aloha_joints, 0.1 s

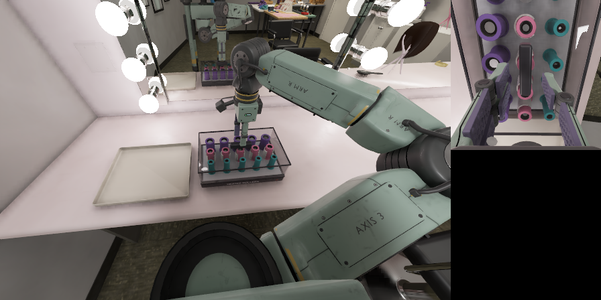R joints 78 109 -71 116 -65 97 -47, 610 -103 170, 0 0 -100, -100 0 0, 41. Torso joints 567. Base. Head -6 49. Camera 234 -8 534, 66 -7 -75, -10 -100 0
[1.363, 1.904, -1.241, 2.031, -1.127, 1.698, -0.822, 0.34, 0.567, 0.000, 0.000, 0.000, -0.099, 0.851]

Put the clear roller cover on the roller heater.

[1.401, 1.940, -1.150, 2.024, -1.050, 1.754, -0.823, 0.65, 0.567, 0.000, 0.000, 0.000, -0.099, 0.851]
